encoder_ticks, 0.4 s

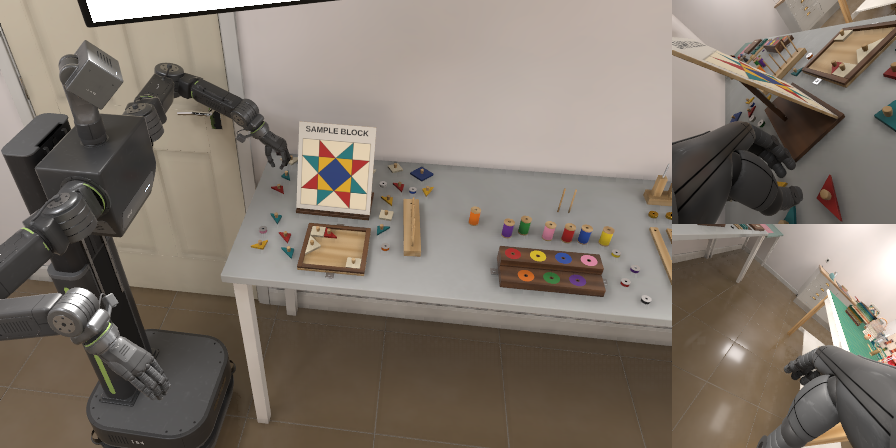R joints 103 114 -89 117 -99 68 -164, 356 -521 220, 0 0 -100, 98 -21 0, 81, tips 13 -10 103, 18 89 104, 3 90 105, -11 90 102, -24 88 86. L joints 100 104 -112 125 65 -46 27, 398 410 102, 0 -1 -100, -100 6 0, 17, tips 12 -25 105, 20 -54 105, 5 -54 105, -8 -34 55, -18 -33 50. Torso joints 738. Base. Camera 845 -1132 1200, -12 75 -65, 99 15 -1
3216,3346,1038,3385,927,2822,184,81,13,-10,103,18,89,104,3,90,105,-11,90,102,-24,88,86,3185,3230,768,3474,2788,1523,2353,17,12,-25,105,20,-54,105,5,-54,105,-8,-34,55,-18,-33,50,738,0,0,2048

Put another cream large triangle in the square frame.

3216,3345,1038,3385,926,2823,185,81,13,-10,103,18,89,104,3,90,105,-11,90,102,-24,88,86,3175,3255,765,3401,2687,1490,2545,17,12,-25,105,20,-53,106,5,-55,106,-8,-34,55,-18,-33,49,738,0,0,2048
